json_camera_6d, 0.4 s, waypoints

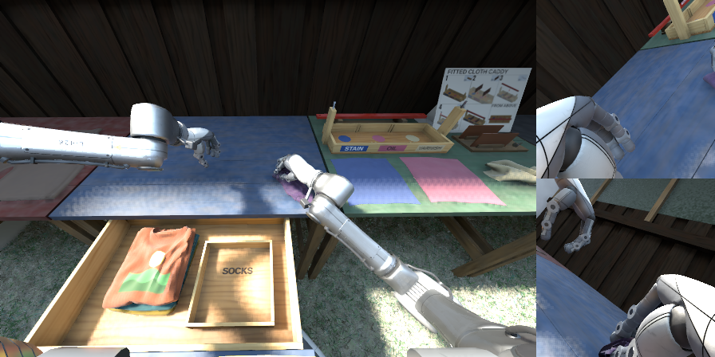R 42 -23 673, -44 16 88, -43 -90 -5, 5, tips 16 36 136, 26 56 136, 8 60 137, -11 52 131. L -200 -69 621, 4 63 77, -36 73 -58, 35, tips 14 -25 135, 25 -76 136, 6 -76 135, -12 -77 132. Base. Head 0 45. Camera 1301, 0 -70 -71
{"right": {"position": [0.042, -0.023, 0.673], "rotation": [-0.788, 0.397, -0.471, -0.427, -0.903, -0.047], "gripper": 0.005, "thumb": [0.016, 0.036, 0.136], "index": [0.026, 0.056, 0.136], "middle": [0.008, 0.060, 0.137], "ring": [-0.011, 0.052, 0.131]}, "left": {"position": [-0.200, -0.069, 0.621], "rotation": [0.932, 0.256, -0.258, -0.361, 0.731, -0.579], "gripper": 0.035, "thumb": [0.014, -0.025, 0.135], "index": [0.025, -0.076, 0.136], "middle": [0.006, -0.076, 0.135], "ring": [-0.012, -0.077, 0.132]}, "base": [0.000, 0.000, 0.000], "head": [0.002, 0.786]}

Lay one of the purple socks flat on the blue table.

{"right": {"position": [0.049, -0.013, 0.671], "rotation": [-0.849, 0.336, -0.408, -0.372, -0.928, 0.010], "gripper": 0.000, "thumb": [0.018, 0.052, 0.131], "index": [0.024, 0.050, 0.134], "middle": [0.006, 0.054, 0.134], "ring": [-0.011, 0.055, 0.131]}, "left": {"position": [-0.200, -0.069, 0.622], "rotation": [0.931, 0.257, -0.260, -0.363, 0.730, -0.580], "gripper": 0.035, "thumb": [0.014, -0.025, 0.135], "index": [0.025, -0.076, 0.136], "middle": [0.006, -0.076, 0.135], "ring": [-0.012, -0.077, 0.131]}, "base": [0.000, 0.000, 0.000], "head": [-0.001, 0.784]}
